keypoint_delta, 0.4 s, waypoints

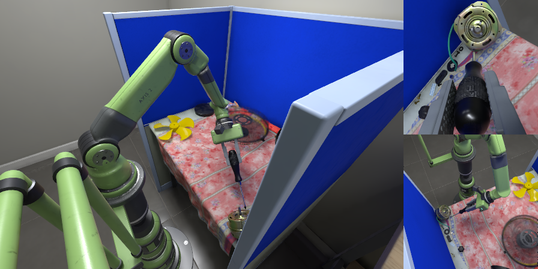R 121 485 401, 23 64 -73, -95 30 -4, 31. Camera 646, 0 65 76, 100 0 0

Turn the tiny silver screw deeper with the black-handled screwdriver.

R499499499475525516543481497
